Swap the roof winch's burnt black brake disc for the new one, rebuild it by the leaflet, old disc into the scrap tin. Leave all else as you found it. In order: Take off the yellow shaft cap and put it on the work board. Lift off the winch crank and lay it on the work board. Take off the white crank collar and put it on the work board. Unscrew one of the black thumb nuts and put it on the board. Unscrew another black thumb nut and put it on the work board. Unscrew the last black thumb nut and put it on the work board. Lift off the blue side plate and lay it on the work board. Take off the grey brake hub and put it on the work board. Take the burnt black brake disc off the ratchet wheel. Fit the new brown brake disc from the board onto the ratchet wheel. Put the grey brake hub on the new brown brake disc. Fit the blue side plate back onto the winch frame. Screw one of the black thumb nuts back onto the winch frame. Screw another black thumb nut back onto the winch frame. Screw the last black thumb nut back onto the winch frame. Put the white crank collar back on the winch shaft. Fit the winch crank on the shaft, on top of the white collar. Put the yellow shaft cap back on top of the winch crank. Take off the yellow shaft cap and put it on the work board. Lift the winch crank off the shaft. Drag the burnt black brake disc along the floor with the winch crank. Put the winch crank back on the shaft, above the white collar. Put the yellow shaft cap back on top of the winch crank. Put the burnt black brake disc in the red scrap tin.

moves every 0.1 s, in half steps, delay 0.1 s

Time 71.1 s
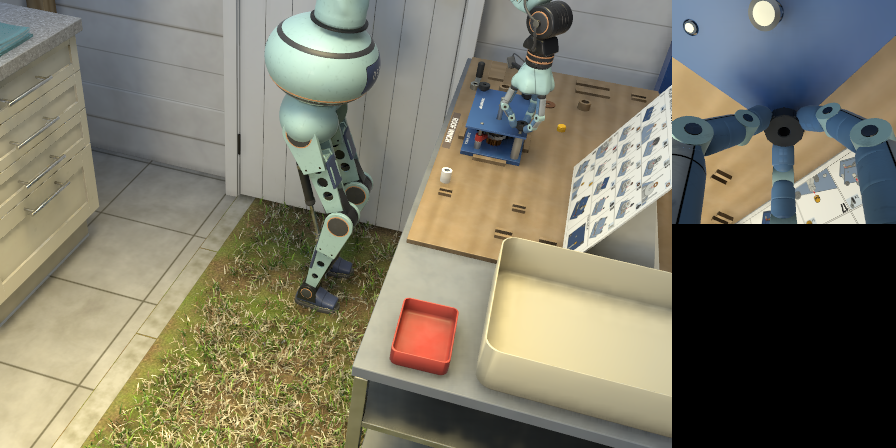C537 R625700629500600500600500501022t500481646i516510646m483509646e574601689

R500500500500394500500
R500498500500394500500
R502500501500396500500
R500500500500394500500
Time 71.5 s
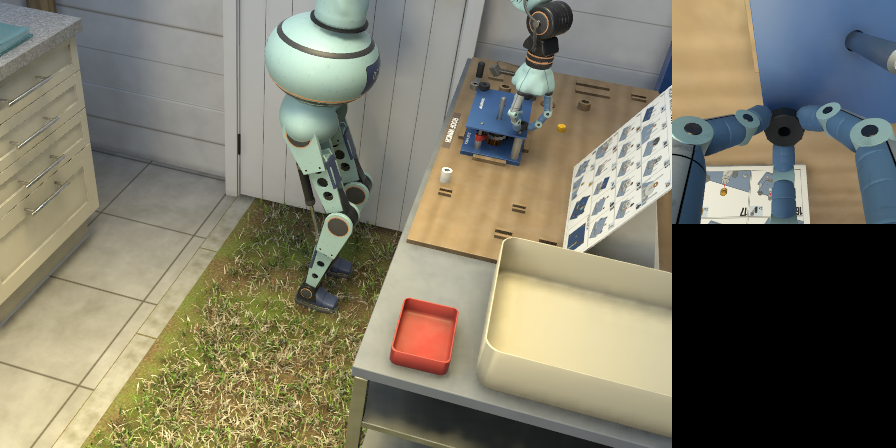C537 R625700629500600500570499572022t500482646i516510647m483509646e574601689

R500500500500396500500
R500498500500396500500
R500498500500394500500
R500498500501404498500
